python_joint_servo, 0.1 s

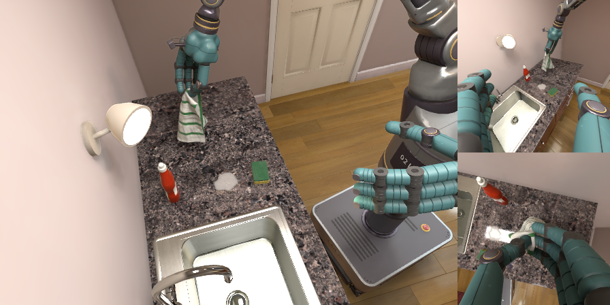R joints 6 33 -29 77 13 45 50, 818 -570 319, 38 1 -93, 3 -100 0, 0, tips 0 -19 233, 37 7 234, 0 9 236, -37 2 234. L joints 5 -4 -9 131 70 50 -46, 591 95 540, 51 -79 -34, -86 -48 -18, 202, tips 0 120 232, 37 -117 234, 0 -117 234, -37 -117 234. Torso joints 229. Camera 1038 306 1098, -22 -55 -81, -90 44 -5
right.servo_j([0.097, 0.573, -0.509, 1.344, 0.234, 0.783, 0.876])
right.gripper.move(0.000)
right.move_thumb(0.000, -0.019, 0.233)
right.move_index(0.037, 0.007, 0.234)
right.move_middle(0.000, 0.009, 0.236)
right.move_ring(-0.037, 0.002, 0.234)
left.servo_j([0.088, -0.062, -0.149, 2.281, 1.218, 0.881, -0.797])
left.gripper.move(0.202)
left.move_thumb(0.000, 0.120, 0.232)
left.move_index(0.037, -0.117, 0.234)
left.move_middle(0.000, -0.117, 0.234)
left.move_ring(-0.037, -0.117, 0.234)
torso.move(0.229)

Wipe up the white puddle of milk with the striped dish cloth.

right.servo_j([0.095, 0.566, -0.504, 1.345, 0.236, 0.777, 0.868])
right.move_thumb(0.000, -0.013, 0.230)
right.move_middle(0.000, 0.002, 0.234)
